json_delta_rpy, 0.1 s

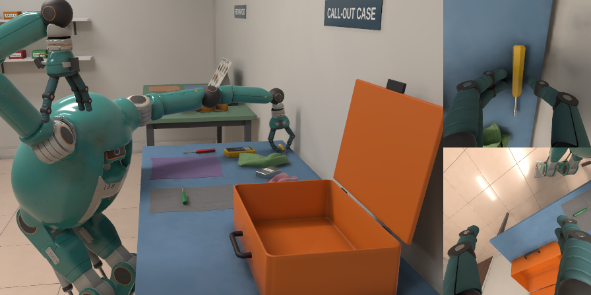R 306 -426 1180, 0 0 -100, 0 100 0, 126, tips 0 -75 146, 12 74 147, -12 74 147. L 555 694 820, 12 7 -99, 87 46 14, 34, tips 0 27 145, 12 -25 147, -12 -25 146. Base. Camera 1117 -1382 1419, -37 89 -27, 92 38 -1

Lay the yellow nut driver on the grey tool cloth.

{"left": {"position": {"x": -2.8, "y": -1.3, "z": -1.0}, "rotation": {"roll": -0.4, "pitch": 0.9, "yaw": 0.0}}}
